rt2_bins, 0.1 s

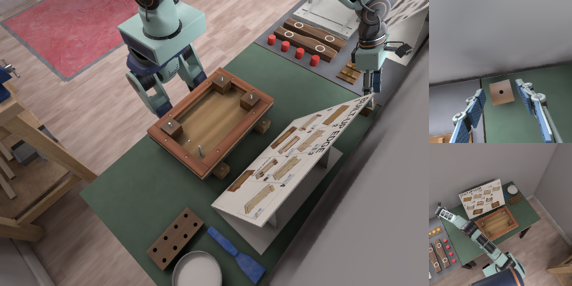R 765 249 83, 47 4 -88, 9 -100 1, 64. Base. Camera 734 -465 706, -35 34 -87, 75 66 -5

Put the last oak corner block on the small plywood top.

0 128 128 128 128 128 128 137 128 128 128
